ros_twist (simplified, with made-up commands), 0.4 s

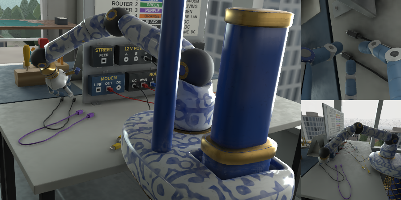R 669 225 855, 52 -48 -71, -53 47 -71, 29, tips 0 -22 147, 20 11 147, -20 11 147. Base. Camera -733 532 1315, 85 -43 -32, -43 -90 7

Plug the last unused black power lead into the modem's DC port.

twist: {linear: {x: 0.019, y: 0.005, z: -0.010}, angular: {x: -0.01, y: 0.01, z: 0.03}}
gripper: {position: 0.028}
thumb: {thumb_x: 0.000, thumb_y: 0.000, thumb_z: 0.000}
index: {index_x: 0.000, index_y: 0.000, index_z: 0.000}
middle: {middle_x: 0.000, middle_y: 0.000, middle_z: 0.000}
cmd_vel: {linear: {x: 0.000, y: 0.000}, angular: {z: 0.000}}
